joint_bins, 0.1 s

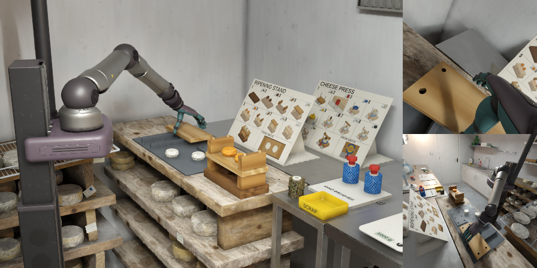R joints -63 78 -10 45 -29 29 62, 499 606 44, 3 1 -100, 92 39 3, 96, tips 15 -24 117, 21 118 117, 4 118 118, -12 118 115, -29 115 94. Torso joints 838. Base. Camera 156 -1744 768, 16 94 -30, 99 -17 0

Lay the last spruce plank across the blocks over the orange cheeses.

128 128 128 128 128 128 128 255 128 128 128 128 128 128 128 128 128 128 128 128 128 128 128 128 128 128 128
